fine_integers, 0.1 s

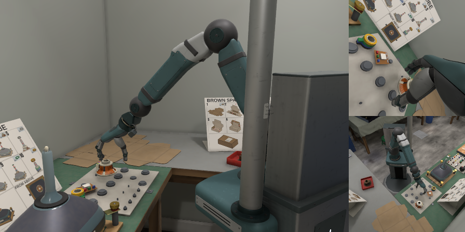R 494 315 105, 17 -11 -98, 64 77 2, 77, tips 15 1 124, 24 93 126, 7 93 125. Base. Camera -468 632 473, 83 -51 -21, -52 -85 0
49389,31476,10547,9953,27625,-718,7722,1459,70,12445,2399,9272,12553,683,9313,12547,0,0,0

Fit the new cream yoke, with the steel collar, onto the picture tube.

49395,31504,10531,9965,27623,-736,7722,1466,14,12440,2391,9337,12540,680,9369,12541,5003,4,15
